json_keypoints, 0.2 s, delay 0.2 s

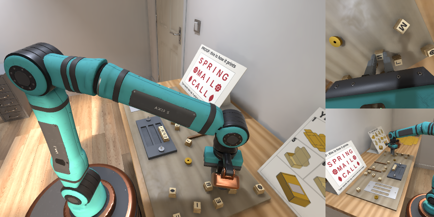R 633 -158 863, 0 0 -100, 97 -26 0, 19. Camera 424 -503 1419, 6 81 -58, 100 -9 -2
{"arm": {"points": [633.5, -157.9, 982.9, 614.4, -152.7, 862.9, 652.3, -162.9, 862.9]}}

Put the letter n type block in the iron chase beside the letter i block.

{"arm": {"points": [633.2, -156.6, 989.6, 616.8, -152.1, 869.7, 648.8, -160.7, 869.5]}}
